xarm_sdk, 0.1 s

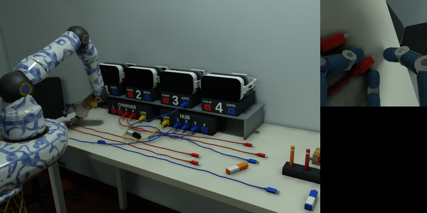R 466 284 26, -18 80 -57, 78 47 42, 31, tips 0 -23 146, 20 12 147, -20 12 146. Base. Camera -526 -1036 612, 76 56 -33, 58 -81 -6
arm.set_servo_cartesian([466.1, 284.1, 25.7, 143.8, -45.2, 148.8])
arm.set_gripper_position(184)
arm.move_thumb(0.0, -23.4, 146.4)
arm.move_index(20.1, 11.9, 146.8)
arm.move_middle(-20.3, 11.7, 146.2)
base.move(0.0, 0.0, 0.0)

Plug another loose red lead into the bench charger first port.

arm.set_servo_cartesian([466.9, 283.6, 24.5, 143.8, -45.2, 148.8])
arm.set_gripper_position(185)
arm.move_index(20.0, 11.9, 146.8)
arm.move_middle(-20.4, 11.8, 146.2)
